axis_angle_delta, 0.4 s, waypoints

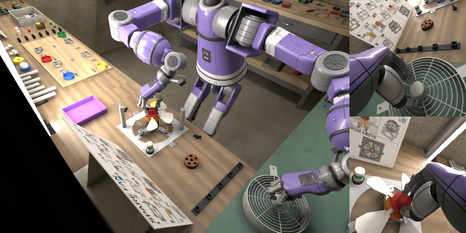R 421 39 114, -1 2 -100, 89 -45 -2, 20, tips 13 29 124, 24 66 125, 6 62 124, -10 43 55. L 365 595 103, 0 0 -100, -64 77 0, 43, tips 15 -18 125, 23 -75 125, 6 -76 125, -10 -40 66. Base. Camera 841 567 727, -52 -49 -70, -72 70 4

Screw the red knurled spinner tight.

right position: 0.1 0.3 0.0; rotation: -0.02 0.00 -1.00 26.6; gripper: 0.7; thumb: 0.0 -0.1 0.0; index: 0.1 0.0 0.0; middle: 0.1 0.1 0.0; ring: 0.0 0.0 0.0
left position: 0.0 0.1 -0.1; rotation: -0.89 0.46 0.01 0.1; gripper: 4.2; thumb: 0.0 0.0 0.0; index: 0.0 0.0 0.0; middle: 0.0 0.0 0.0; ring: 0.0 0.0 0.0
base: 0.0 0.0 0.0
